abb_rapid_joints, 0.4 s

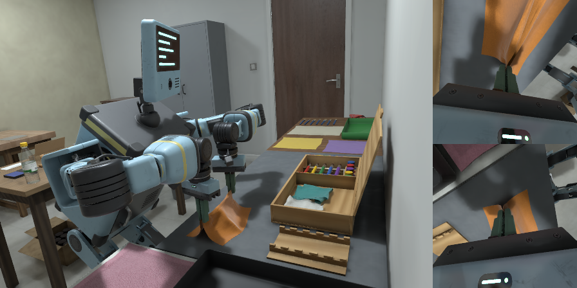R joints 138 35 -94 126 -80 87 15, 397 -116 71, 0 -1 -100, -97 25 -1, 3. L joints 135 32 -90 125 -81 89 16, 395 93 72, 1 0 -100, -97 -23 -1, 2. Torso joints 274. Base. Camera 821 -790 495, -45 86 -25, 89 45 -9
T_ROB_R: MoveAbsJ [138.4,35.4,-94.2,126.2,-79.5,87.2,14.8], vmax, fine, tool0;
T_ROB_R: g_MoveTo 2.8;
T_ROB_L: MoveAbsJ [134.8,31.7,-90.2,125.0,-81.2,89.5,16.4], vmax, fine, tool0;
T_ROB_L: g_MoveTo 2.3;
Set_torso [273.5];
Set_base [0.0,0.0,0.0];

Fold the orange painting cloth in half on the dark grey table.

T_ROB_R: MoveAbsJ [143.0,35.6,-91.9,129.0,-75.1,88.4,17.4], vmax, fine, tool0;
T_ROB_R: g_MoveTo 4.7;
T_ROB_L: MoveAbsJ [139.4,31.7,-88.0,127.6,-76.8,90.6,19.3], vmax, fine, tool0;
T_ROB_L: g_MoveTo 3.9;
Set_torso [272.2];
Set_base [0.0,0.1,0.0];
